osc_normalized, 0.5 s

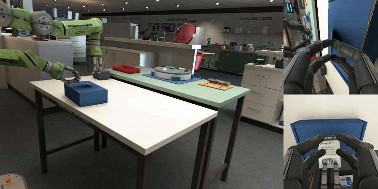R 617 -95 169, -3 0 -100, -1 -100 0, 22, tips 19 -19 146, 18 20 147, -18 19 147, -18 -19 147. L 511 -91 133, 90 -1 -43, -43 0 -90, 0, tips 18 7 147, 18 -6 147, -18 -6 147, -18 8 147. Base. Camera 87 -1178 389, 62 73 -28, 78 -63 7

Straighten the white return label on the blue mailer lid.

[0.000, 0.002, 0.001, 0.000, 0.000, 0.000, 0.65, 0.000, 0.000, 0.000, 0.000, 0.000, 0.000, 0.000, 0.000, 0.000, 0.000, 0.000, 0.000, 0.081, 0.010, 0.169, 0.000, -0.037, -0.037, 1.00, 0.000, -0.033, -0.019, 0.000, 0.045, -0.023, 0.000, 0.044, -0.024, 0.000, -0.051, -0.023, 0.000, 0.000, 0.000]
